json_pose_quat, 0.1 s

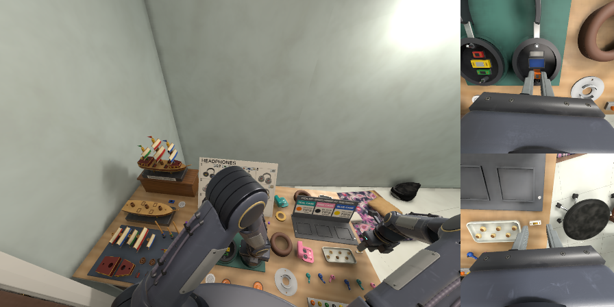R 394 -555 49, 0 1 -100, 11 -99 0, 37. L 304 -58 43, 9 -1 -100, -9 -100 0, 13. Base. Camera 58 8 808, 77 10 -63, 12 -99 0
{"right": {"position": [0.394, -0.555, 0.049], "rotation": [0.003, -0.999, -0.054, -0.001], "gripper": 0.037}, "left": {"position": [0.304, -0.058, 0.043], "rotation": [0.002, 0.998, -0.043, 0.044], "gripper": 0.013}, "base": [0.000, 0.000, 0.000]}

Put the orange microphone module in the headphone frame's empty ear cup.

{"right": {"position": [0.394, -0.553, 0.049], "rotation": [0.002, -0.999, -0.054, -0.002]}, "left": {"position": [0.303, -0.056, 0.043], "gripper": 0.009}}
